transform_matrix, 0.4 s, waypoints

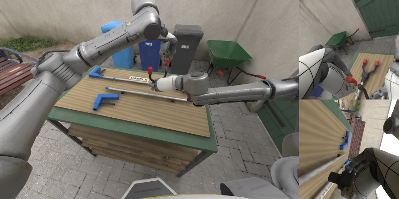R 608 -111 987, 85 15 -50, -16 99 2, 34, tips 14 23 134, 25 73 136, 7 73 136, -11 47 60. L 620 -156 1123, 4 -5 -100, -54 84 -6, 6, tips 16 -34 134, 17 -65 135, 7 -48 67, -11 -46 60. Base. Camera 137 -13 1372, 68 -8 -73, -12 -99 0
right matrix: -0.496 -0.161 0.853 0.608 -0.062 0.987 0.150 -0.111 -0.866 0.021 -0.500 0.987; gripper: 0.034; thumb: 0.014 0.023 0.134; index: 0.025 0.073 0.136; middle: 0.007 0.073 0.136; ring: -0.011 0.047 0.060
left matrix: -0.841 -0.540 0.041 0.620 -0.542 0.839 -0.046 -0.156 -0.009 -0.061 -0.998 1.123; gripper: 0.006; thumb: 0.016 -0.034 0.134; index: 0.017 -0.065 0.135; middle: 0.007 -0.048 0.067; ring: -0.011 -0.046 0.060
base: 0.000 0.000 0.000

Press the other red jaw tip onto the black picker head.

right matrix: -0.495 -0.161 0.854 0.607 -0.063 0.987 0.149 -0.109 -0.866 0.020 -0.499 0.988; gripper: 0.018; thumb: 0.020 0.061 0.121; index: 0.023 0.052 0.130; middle: 0.006 0.055 0.128; ring: -0.011 0.047 0.059
left matrix: -0.841 -0.540 0.043 0.618 -0.542 0.839 -0.048 -0.154 -0.010 -0.063 -0.998 1.124; gripper: 0.000; thumb: 0.019 -0.060 0.124; index: 0.022 -0.039 0.124; ring: -0.011 -0.045 0.061
base: -0.048 0.045 0.005
